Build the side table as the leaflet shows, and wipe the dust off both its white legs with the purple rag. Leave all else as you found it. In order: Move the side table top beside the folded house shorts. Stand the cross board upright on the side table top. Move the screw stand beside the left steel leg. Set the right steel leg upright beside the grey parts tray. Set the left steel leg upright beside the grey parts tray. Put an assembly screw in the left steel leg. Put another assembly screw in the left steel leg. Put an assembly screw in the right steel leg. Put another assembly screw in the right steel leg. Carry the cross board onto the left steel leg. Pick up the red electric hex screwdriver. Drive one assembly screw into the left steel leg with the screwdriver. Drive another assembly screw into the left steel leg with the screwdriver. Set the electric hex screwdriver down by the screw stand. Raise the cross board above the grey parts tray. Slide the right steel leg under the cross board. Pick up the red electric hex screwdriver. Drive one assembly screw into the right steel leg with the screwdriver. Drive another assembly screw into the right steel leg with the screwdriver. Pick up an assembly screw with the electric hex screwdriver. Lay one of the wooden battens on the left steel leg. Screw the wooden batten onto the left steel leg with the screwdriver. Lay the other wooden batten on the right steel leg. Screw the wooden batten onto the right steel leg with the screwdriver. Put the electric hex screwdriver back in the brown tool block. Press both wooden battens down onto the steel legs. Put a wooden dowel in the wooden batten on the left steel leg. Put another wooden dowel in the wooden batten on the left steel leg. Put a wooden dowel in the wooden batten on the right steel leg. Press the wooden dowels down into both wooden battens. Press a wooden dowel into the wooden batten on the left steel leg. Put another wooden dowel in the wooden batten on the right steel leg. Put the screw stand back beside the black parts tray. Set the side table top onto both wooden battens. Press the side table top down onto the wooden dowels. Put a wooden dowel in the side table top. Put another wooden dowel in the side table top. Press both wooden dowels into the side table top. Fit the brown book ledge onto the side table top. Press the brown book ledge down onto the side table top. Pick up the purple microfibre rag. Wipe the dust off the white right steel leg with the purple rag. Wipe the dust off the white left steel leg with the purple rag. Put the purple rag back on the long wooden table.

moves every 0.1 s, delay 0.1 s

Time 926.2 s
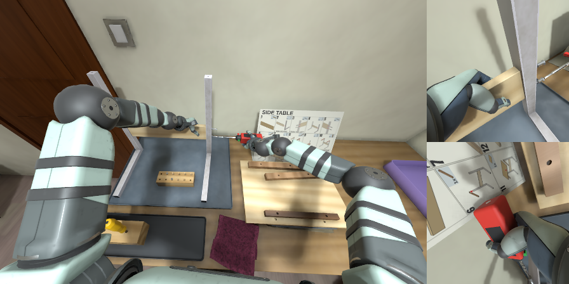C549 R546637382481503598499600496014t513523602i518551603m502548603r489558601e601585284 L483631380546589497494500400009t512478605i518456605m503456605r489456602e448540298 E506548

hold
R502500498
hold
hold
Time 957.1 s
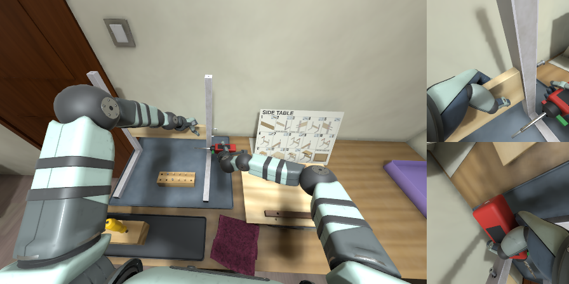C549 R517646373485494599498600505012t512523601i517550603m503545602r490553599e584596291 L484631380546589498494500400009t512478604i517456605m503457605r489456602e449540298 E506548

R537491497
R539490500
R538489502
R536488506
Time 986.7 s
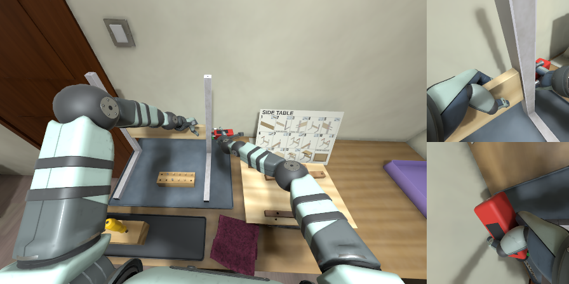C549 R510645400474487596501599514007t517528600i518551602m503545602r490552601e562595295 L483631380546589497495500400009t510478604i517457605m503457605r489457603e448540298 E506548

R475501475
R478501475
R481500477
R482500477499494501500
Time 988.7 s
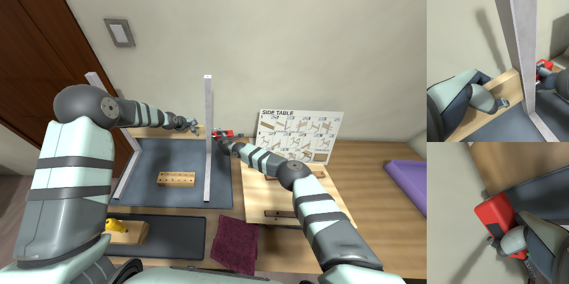C549 R512646398475487596502599514007t517528600i518551602m503544601r490552601e565595295 L484631380546589497495500400009t510479604i517457605m503457605r489457603e448540299 E506548

R514500485499503501500
R516500485499503501500
R518497484499504501500
R518494482499506501500 L503499496m501518488
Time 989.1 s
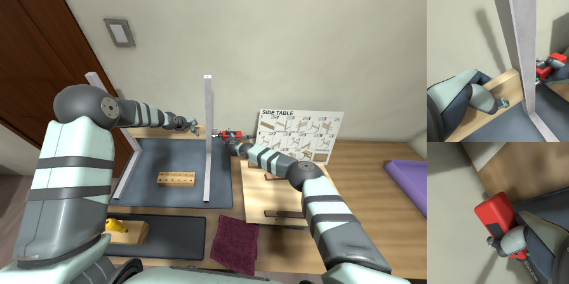C549 R527645397487487598504599514007t517528600i518551602m503544601r490552601e574594294 L484631380546589497495500400009t510479604i517457605m504457605r489457603e448540298 E506548

R519491481500507500500
R519490479500508500500
R521490479500509500500 Lm501519487r501508496
R521490480500508500500
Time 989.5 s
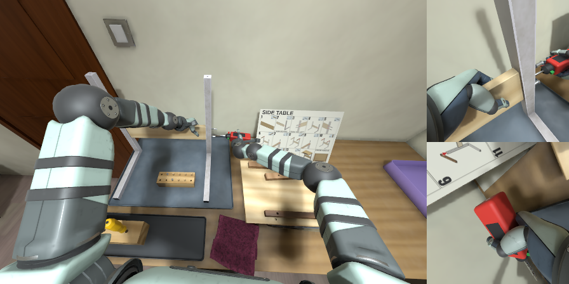C549 R538641390501486599506599513007t517528600i518551602m503544601r490552601e584592292 L483631380546589497495500400009t509479604i517457605m503457605r489457603e448540298 E506548

R520490481500506500500
R519489484500504500500
R515490490500498501500
R509490495500491501500
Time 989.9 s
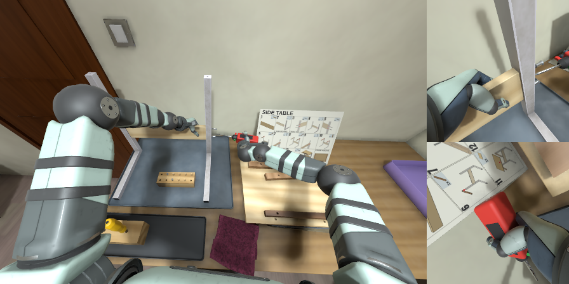C549 R545637385505487599506599513007t517528600i518551602m503544601r490552601e592591288 L483631380546589497495500400009t509479604i517457604m504457605r488457602e448540298 E506548

R505491497500488500500
R502492497500488500500
R500494496500492500500
R500497496499496500500
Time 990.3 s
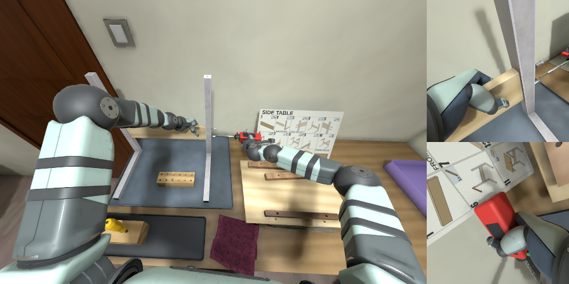C549 R545634384491487599503599514007t517528600i518551602m503544601r490552601e597587286 L483631380546589497495500400009t509479604i517457604m504457605r488457602e448540298 E506548

hold
hold
hold
Lm501518488r503509496
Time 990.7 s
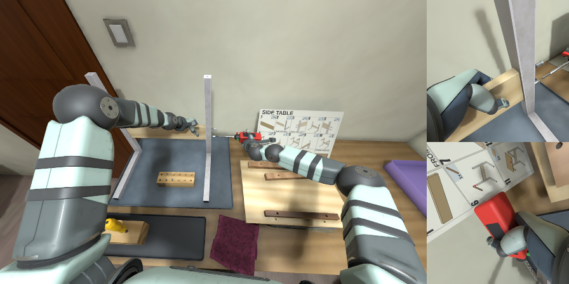C549 R545634384489487599503599513007t517528600i518551602m503544601r490552601e599587285 L483631380546589497495500400009t509479604i517457604m504457605r488457602e448540298 E506548

hold
hold
hold
Lm501519487r501508496
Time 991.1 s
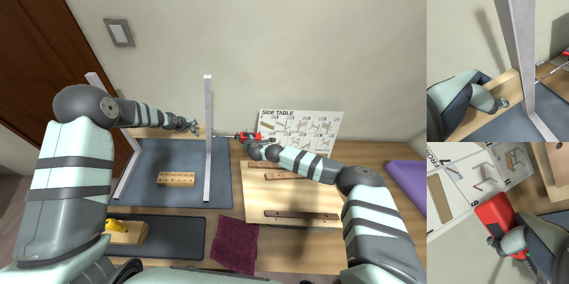C549 R545634384489487599503599513007t517528600i518551602m503544601r490552601e599587285 L483631380546589497495500400009t509479604i517457605m503457605r490457603e448540298 E506548

L502498497
L501498498
R501499497
hold
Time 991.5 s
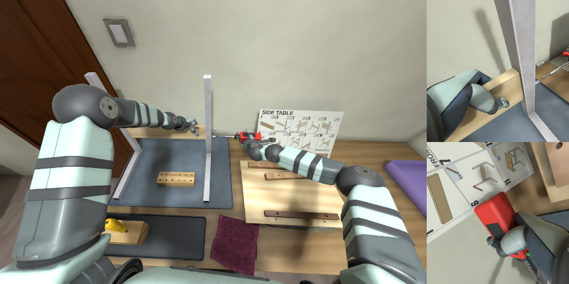C549 R545634384489487599503599513007t517528600i518551602m503544601r490552601e598587285 L483631380546589497495500400009t509479604i517457604m504457605r489457603e448540298 E506548

hold
hold
hold
hold
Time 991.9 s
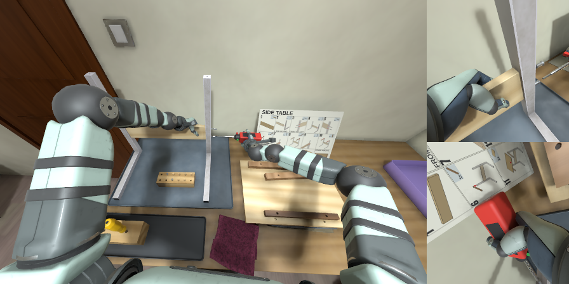C549 R544634383489487599503599513007t517528600i518551602m503544601r490552601e598586285 L483631380546589497495500400009t509479604i517457604m504457605r489457603e447540298 E506548

hold
hold
hold
hold
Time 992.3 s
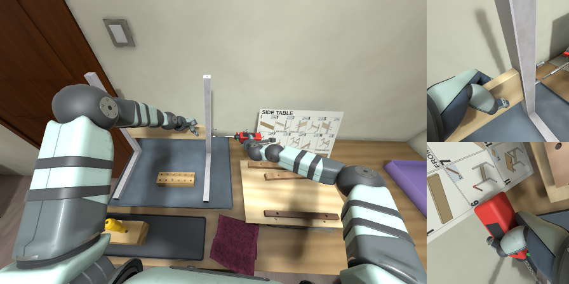C549 R544634383489487599503599513007t517528600i518551602m503544601r490552601e598586285 L483631380546589497495500400009t509479604i517457604m504457605r489457603e447540298 E506548

hold
hold
hold
Rt503534481
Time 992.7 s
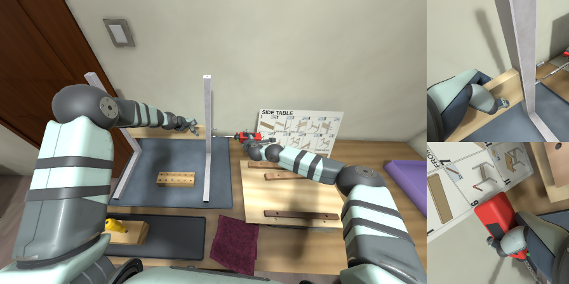C549 R544634383489487599503599513007t517528600i518551602m503544601r490552601e598586285 L483631380546589497495500400009t509479604i517457604m504457605r489457603e447540298 E506548

hold
hold
hold
hold
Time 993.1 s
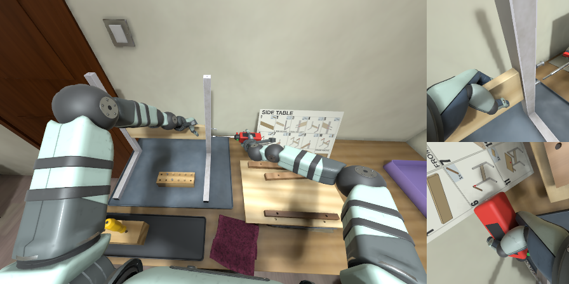C549 R544634383489487599503599513007t516528600i518551602m503544601r490552601e598586285 L483631380546589497495500400009t509479604i517457604m504457605r489457603e447540298 E506548

hold
hold
hold
hold
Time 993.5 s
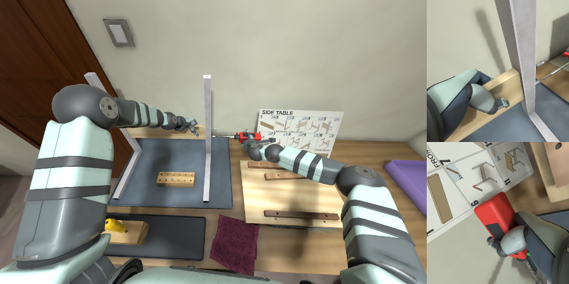C549 R544634383489487599503599513007t516528600i518551602m503544601r490552601e598586285 L483631380546589497495500400009t509479604i517457604m504457605r489457603e447540298 E506548

hold
R500501499 L502499497
R499502499
R498502499 L502499496
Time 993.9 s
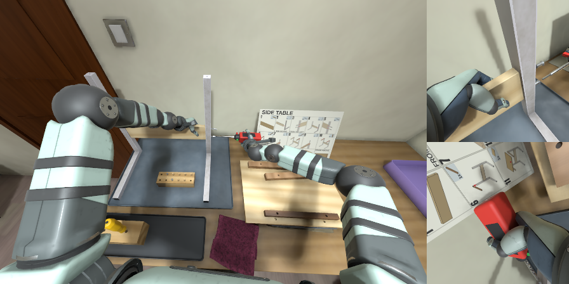C549 R544634384489487599503599513007t516528600i518551602m503544601r490552601e598587286 L483631380546589497495500400009t509479604i517457604m504457605r489457603e447540298 E506548

R498502499
hold
hold
hold
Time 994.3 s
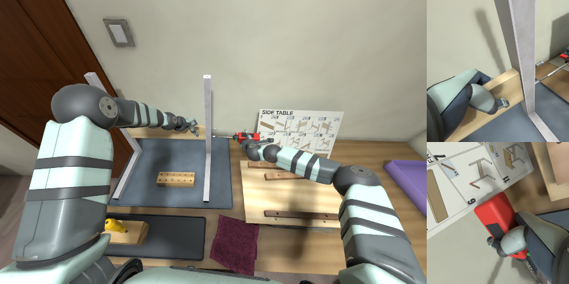C549 R543635384489487599503599513007t516528600i518551602m503544601r490552601e597587286 L483631379546589497495500400009t509479604i517457604m504457605r489457603e447540298 E506548

hold
hold
hold
hold
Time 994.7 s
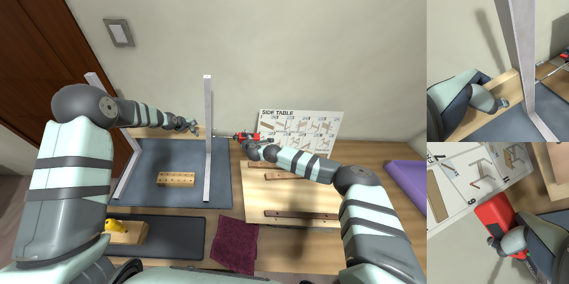C549 R543635384489487599503599513007t516528600i518551602m503544601r490552601e597587286 L483631379546589497495500400009t509479604i517457604m504457605r489457603e447540298 E506548

hold
hold
R500499498
R499499498
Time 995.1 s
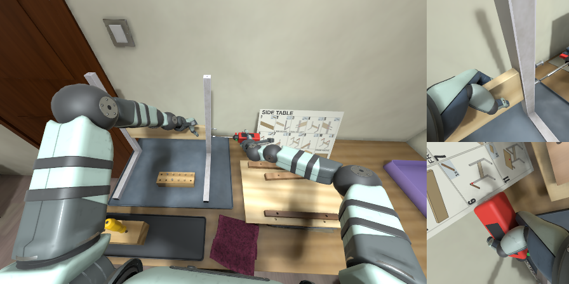C549 R543635384489487599503599513007t516528600i518551602m503544601r490552601e597587286 L483631379546589497495500400009t509479604i517457604m504457605r489457603e447540298 E506548

R498499498
R498500498
R498500498
R497500498
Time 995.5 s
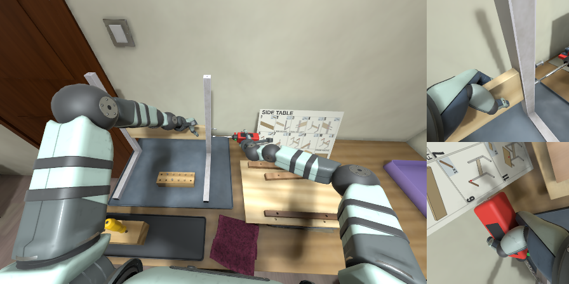C549 R542635384489487599503599513007t516528600i518551602m503544601r490552601e596587286 L483631379546589497495500400009t509479604i517457604m504457605r489457603e447540298 E506548

R496499497 L503499497
R496500497 L504499497
R496500498 L505499497
R496500498 L506499497
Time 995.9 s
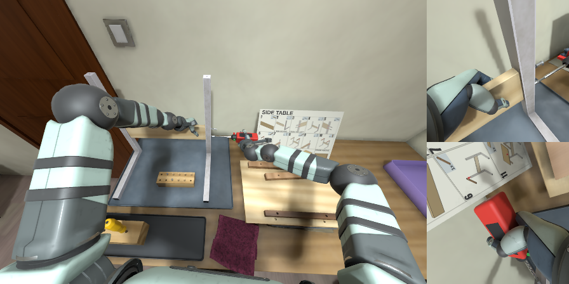C549 R540635384489487599503599513007t516528600i518551602m503544601r490552601e595587287 L483631380546589498495500400009t509479604i517457604m504457605r489457603e447540298 E506548

R495499498 L507499497
R495499498 L508499497
R495499498
hold
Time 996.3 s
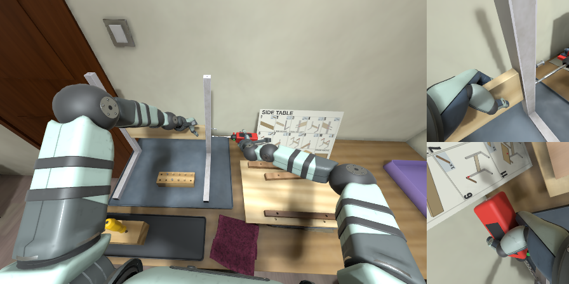C549 R540635384489487599503599513007t517528600i518551602m503544601r490552601e595587287 L483631380546589498495500400009t509479604i517457604m504457605r489457603e448540298 E506548

R495499497 L508498496
R495499497 Lt508451470m501518488r502509495
hold
hold
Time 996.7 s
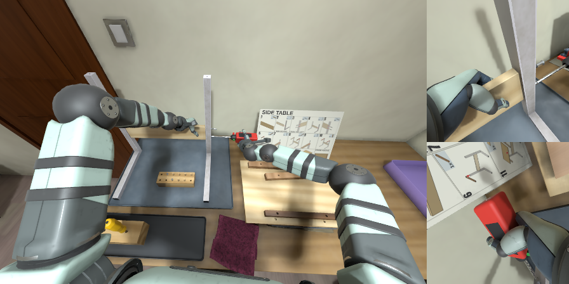C549 R540635384489487598503599513007t517528600i518551602m503544601r490552601e595587287 L483631380546589498495500400009t509479604i517457604m504457605r490457602e448540298 E506548

R495499498 Lm501519488r500508496
hold
hold
hold
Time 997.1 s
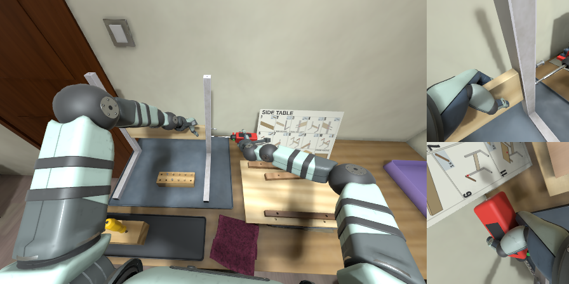C549 R540635384489487598503599513007t517528600i518551602m503544601r490552601e595587287 L483631380546589498495500400009t509479604i517457604m504457605r489457602e448540298 E506548

Lt508451469r503509496
hold
R500499498 L507498496
R504499498 L505498496
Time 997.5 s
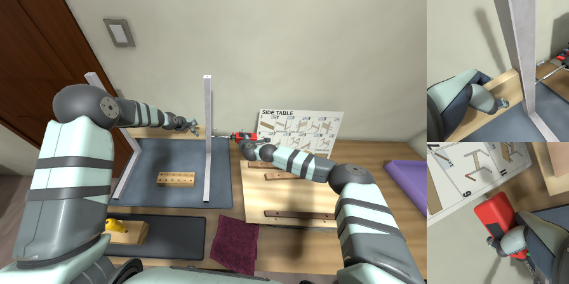C549 R540635384488487598503599514007t517528600i518551602m503544601r490552601e595587287 L483631380546589498495500400009t509479604i517457604m504457605r490457603e448540298 E506548

R508499497 L504498497
R510500498 L503498497r500508496
R510500498 L501498498
R506500498
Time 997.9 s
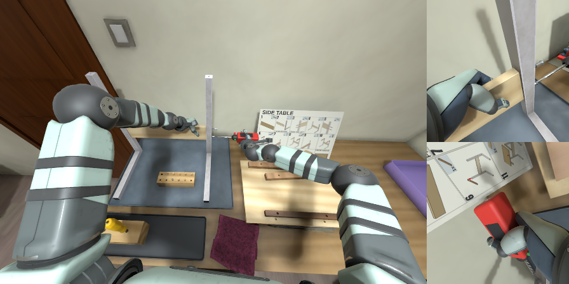C549 R542635384489487599503599513007t516528600i518551602m503544601r490552601e597587286 L484631380546589497495500400009t509479604i517457604m504457605r489457603e448540298 E506548

hold
L501499497
hold
hold
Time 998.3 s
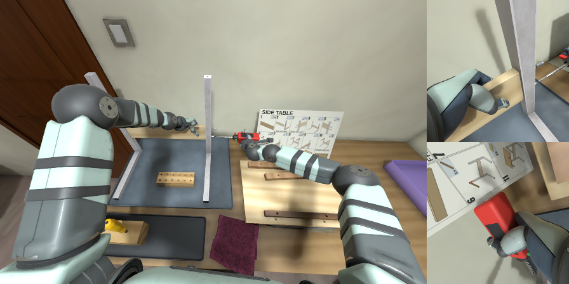C549 R542635384489487599503599513007t516528600i518551602m503544601r490552601e596587286 L483631379546589497495500400009t510479604i517457604m504457605r489457603e447540298 E506548

Lt508451469r502509495
hold
hold
hold
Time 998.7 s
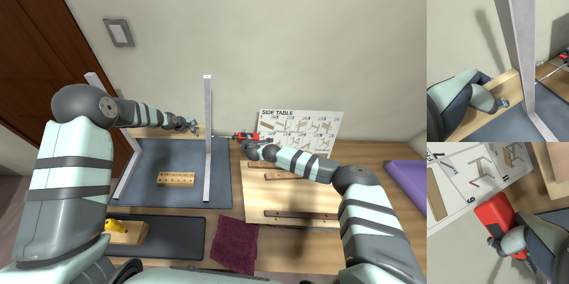C549 R542635384489487599503599513007t516528600i518551602m503544601r490552601e596587286 L483631379546589497495500400009t510479604i517457604m504457605r490457602e447540298 E506548

Lr501508496
hold
L500499497
R499499498
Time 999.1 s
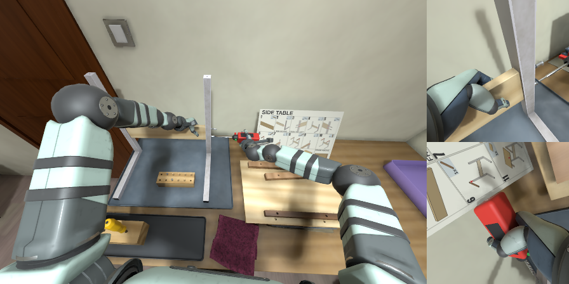C549 R542635384489487599503599513007t516528600i518551602m503544601r490552601e596587286 L483631379546589497495500400009t510479604i517457604m504457605r489457602e447540298 E506548

Rt505534480i499476489m501493497r500495499 L499499497
R498499497 L499499497
L499499497
R498500498m500494497 L499499498
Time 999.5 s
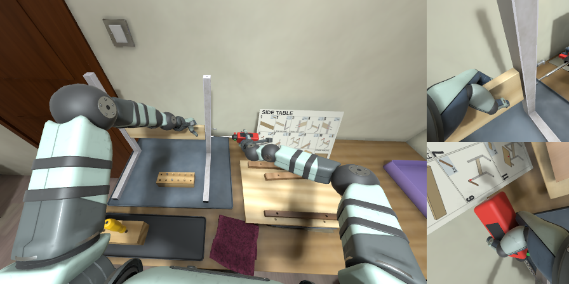C549 R541634384489487599503599513007t517528600i518551602m504544601r490553602e596587286 L482631379546589497495500400009t510479604i517457604m504457605r489457602e447540298 E506548

R499500498 L499499498
R499499498 L499499497
R499499498 L499499497
hold
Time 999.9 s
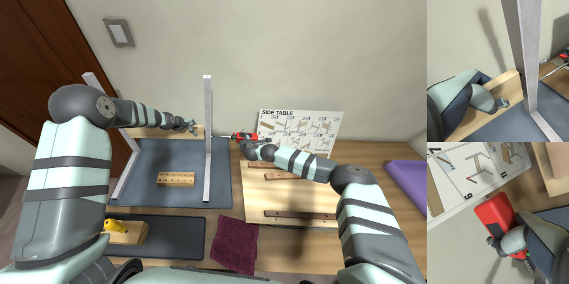C549 R540634384489487599503599513007t517528600i517551602m504544601r490552602e595587287 L481631380546589497495500400009t510479604i517457604m504457605r489457602e446540298 E506548

R500499497 L500499497
hold
hold
hold
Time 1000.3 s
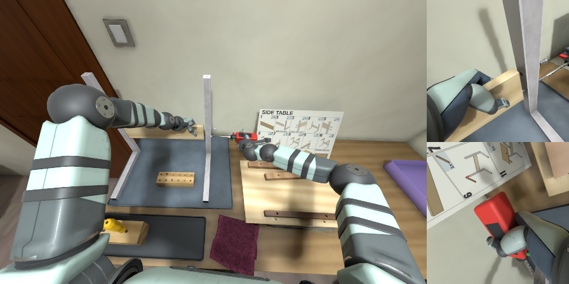C549 R540634384489487599503599513007t517528600i517551602m504544601r490552602e595587287 L480631379546589497495500400009t510479604i517457604m504457605r489457602e446540298 E506548

hold
hold
hold
hold
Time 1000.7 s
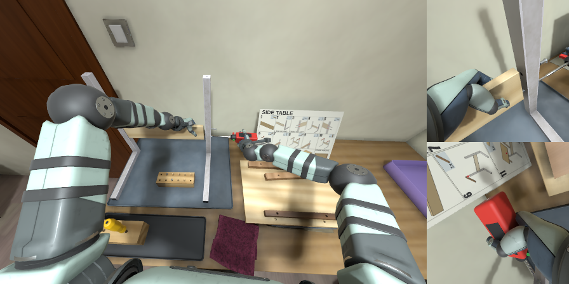C549 R540634384489487599503599513007t517528600i517551602m504544601r490552602e595587287 L480631379546589497495500400009t510479604i517457604m504457605r489457602e446540298 E506548

hold
hold
hold
hold
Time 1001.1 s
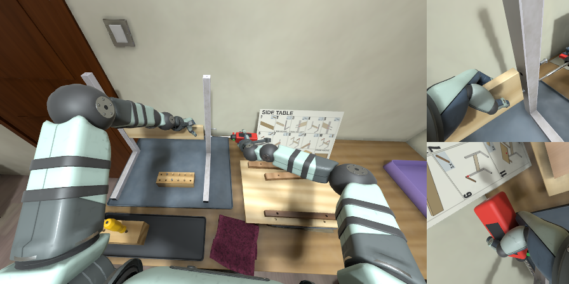C549 R540634384489487599503599513007t517528600i517551602m504544601r490552602e595587287 L480631380546589497495500400009t510479604i517457604m504457605r489457602e446540298 E506548

hold
hold
hold
hold
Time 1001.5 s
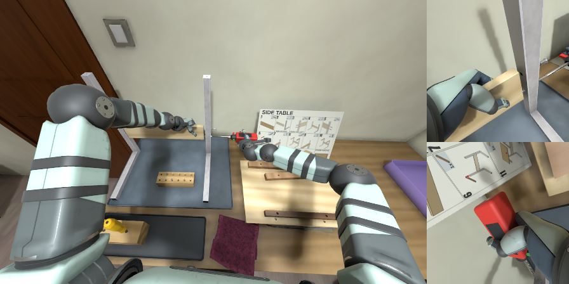C549 R540634384489487599503599513007t517528600i517551602m504544601r490552602e595587287 L480631380546589497495500400009t510479604i517457604m504457605r489457602e446540298 E506548

hold
hold
hold
hold
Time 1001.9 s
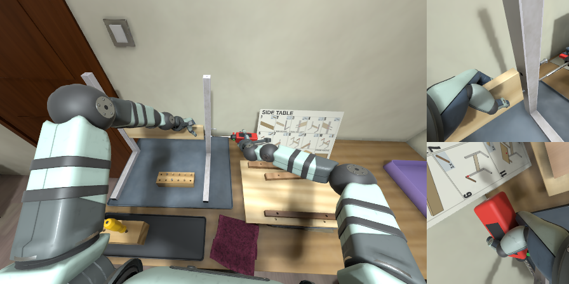C549 R540634384489487599503599513007t517528600i517551602m504544601r490552602e595587287 L480631380546589497495500400009t510479604i517457604m504457605r489457602e446540298 E506548

hold
Rt503534481i499477490r500494498
hold
hold
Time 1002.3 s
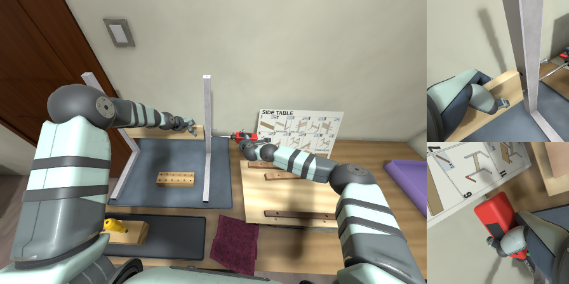C549 R540634384489487599503599513007t516528600i518551602m504544601r489552601e595587287 L481631380546589497495500400009t510479604i517457604m504457605r489457602e446540298 E506548

hold
hold
hold
hold
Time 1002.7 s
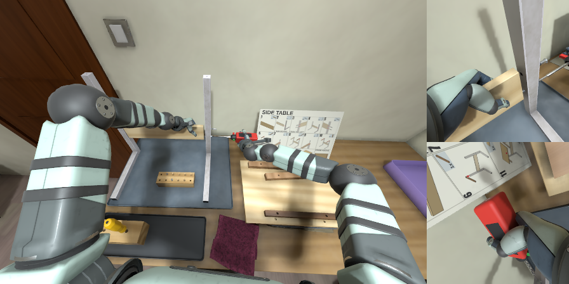C549 R540634384489487599503599513007t516528600i518551602m504544601r489552601e595587287 L481631380546589497495500400009t510479604i517457604m504457605r489457602e446540298 E506548

hold
hold
hold
hold
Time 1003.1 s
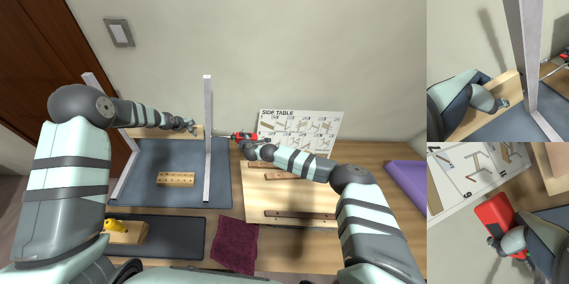C549 R540634384489487599503599513007t516528600i518551602m504544601r489552601e595587287 L481631380546589497495500400009t510479604i517457604m504457605r489457602e446540298 E506548

hold
hold
hold
hold
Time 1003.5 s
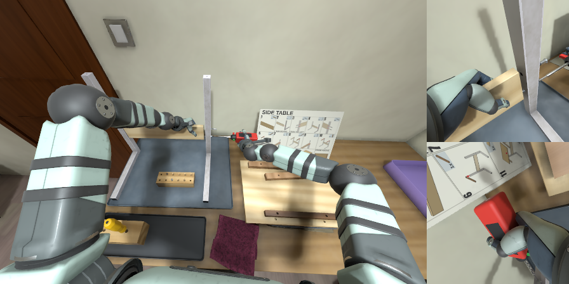C549 R540634384489487599503599513007t516528600i518551602m504544601r489552601e595587287 L481631380546589497495500400009t510479604i517457604m504457605r489457602e446540298 E506548

hold
hold
hold
hold
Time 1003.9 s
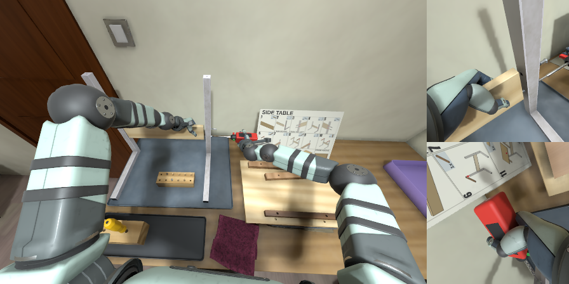C549 R540634384489487599503599513007t516528600i518551602m504544601r489552601e595587287 L481631380546589497495500400009t510479604i517457604m504457605r489457602e446540298 E506548

hold
hold
hold
hold
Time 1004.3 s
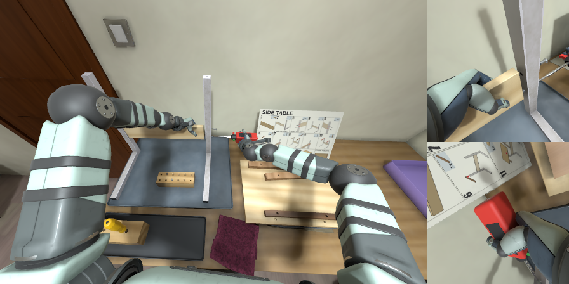C549 R540634384489487599503599513007t516528600i518551602m504544601r489552601e595587287 L481631380546589497495500400009t510479604i517457604m504457605r489457602e446540298 E506548

hold
hold
hold
hold
